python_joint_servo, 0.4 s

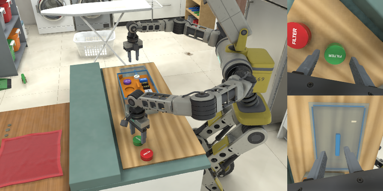R joints 97 35 -94 57 -85 94 79, 578 -287 131, 0 0 -100, -84 -55 0, 39. L joints 106 54 -118 89 -80 75 -104, 483 320 49, 0 0 -100, 70 -72 0, 68. Torso joints 314. Base. Camera 362 1186 871, 9 -82 -56, -100 -9 -2
right.servo_j([1.700, 0.608, -1.636, 0.991, -1.488, 1.635, 1.372])
right.gripper.move(0.039)
left.servo_j([1.841, 0.934, -2.059, 1.556, -1.400, 1.309, -1.813])
left.gripper.move(0.068)
torso.move(0.314)
base.move(0.000, 0.000, 0.000)

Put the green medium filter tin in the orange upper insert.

left.servo_j([1.804, 0.930, -2.065, 1.549, -1.418, 1.272, -1.811])
